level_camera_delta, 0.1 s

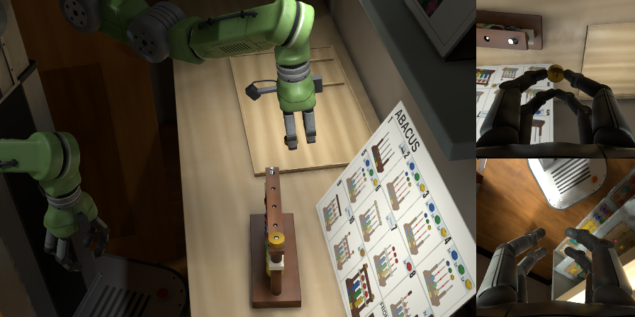R -337 940 800, 0 100 0, 69 0 72, 30, tips 18 -23 146, 18 23 147, -18 23 147, -18 -23 147. L 92 791 955, 10 99 1, -4 0 100, 21, tips 18 18 146, 18 -19 146, -18 -6 146, -18 5 146. Base. Camera 982, -2 66 75, 100 4 0

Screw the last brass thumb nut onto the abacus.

R500500500500500500501t500499500i500501500m500501500r500499500 L471496452499499501485t500488496i500516495m500515493r500485493
